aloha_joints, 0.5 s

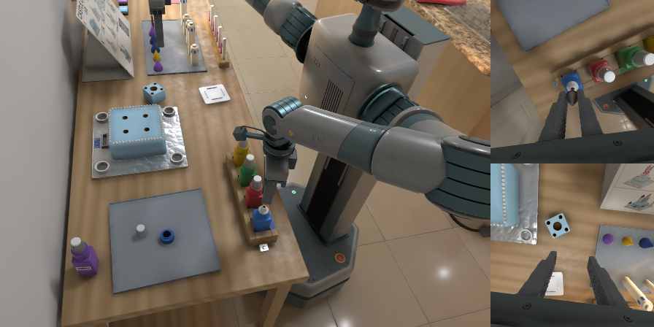R joints 124 79 -104 112 -77 105 -130, 458 -498 1067, 0 0 -100, -26 -96 0, 56. L joints 136 42 -125 135 114 -67 49, 416 203 1025, 0 0 -100, -48 -88 0, 19. Torso joints 658. Base. Camera 768 632 1767, -35 -55 -75, -89 45 9
[2.374, 0.730, -2.187, 2.358, 1.983, -1.175, 0.860, 0.15, 2.167, 1.373, -1.819, 1.959, -1.338, 1.834, -2.272, 0.44, 0.658, 0.000, 0.000, 0.000]

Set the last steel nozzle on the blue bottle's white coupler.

[2.301, 0.725, -2.188, 2.379, 1.898, -1.150, 0.913, 0.00, 2.166, 1.374, -1.820, 1.960, -1.339, 1.832, -2.272, 0.44, 0.659, 0.000, 0.000, 0.000]
